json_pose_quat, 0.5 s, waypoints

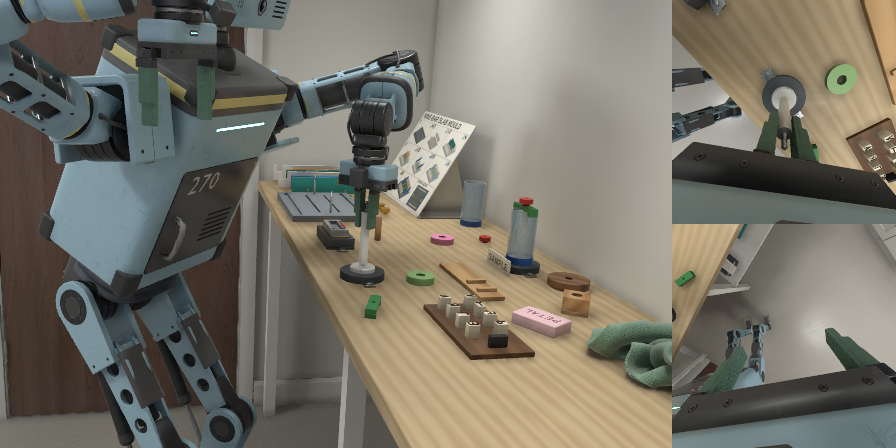R 308 -396 360, 0 0 -100, 0 -100 0, 110. L 388 111 118, 0 0 -100, 98 -19 0, 17. Base. Camera 906 -1196 461, -39 89 -24, 91 42 5
{"right": {"position": [0.308, -0.396, 0.360], "rotation": [0.001, 1.000, 0.000, 0.002], "gripper": 0.110}, "left": {"position": [0.388, 0.111, 0.118], "rotation": [0.001, 0.770, 0.638, 0.002], "gripper": 0.017}, "base": [0.000, 0.000, 0.000]}

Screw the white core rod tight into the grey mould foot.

{"left": {"position": [0.388, 0.112, 0.118], "rotation": [0.001, 0.965, 0.261, 0.002], "gripper": 0.012}}
